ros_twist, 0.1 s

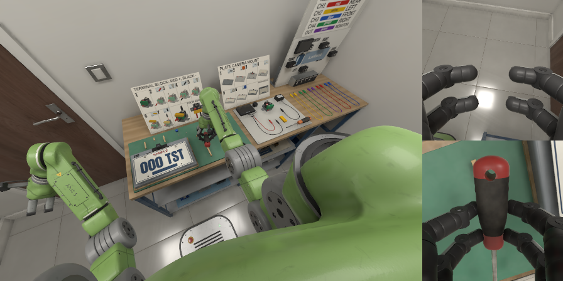R 540 -187 119, -6 12 -99, 28 96 10, 25, tips 18 -20 146, 18 21 147, -18 18 146, -18 -17 146. L 435 499 217, -10 70 -71, 99 15 0, 30, tips 18 23 130, 18 -23 131, -18 -23 130, -18 23 130. Base. Camera 99 -28 760, 52 -22 -82, -39 -92 0

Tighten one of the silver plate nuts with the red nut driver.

right_twist: {linear: {x: 0.074, y: 0.224, z: 0.125}, angular: {x: 0.06, y: 0.50, z: -1.02}}
right_gripper: {position: 0.011}
right_thumb: {thumb_x: 0.000, thumb_y: 0.000, thumb_z: 0.000}
right_index: {index_x: 0.000, index_y: 0.000, index_z: 0.000}
right_middle: {middle_x: 0.000, middle_y: 0.000, middle_z: 0.000}
right_ring: {ring_x: 0.000, ring_y: 0.000, ring_z: 0.000}
left_twist: {linear: {x: 0.001, y: 0.005, z: -0.003}, angular: {x: 0.00, y: 0.00, z: 0.00}}
left_gripper: {position: 0.030}
left_thumb: {thumb_x: 0.000, thumb_y: 0.000, thumb_z: 0.000}
left_index: {index_x: 0.000, index_y: 0.000, index_z: 0.000}
left_middle: {middle_x: 0.000, middle_y: 0.000, middle_z: 0.000}
left_ring: {ring_x: 0.000, ring_y: 0.000, ring_z: 0.000}
cmd_vel: {linear: {x: 0.000, y: 0.000}, angular: {z: 0.00}}
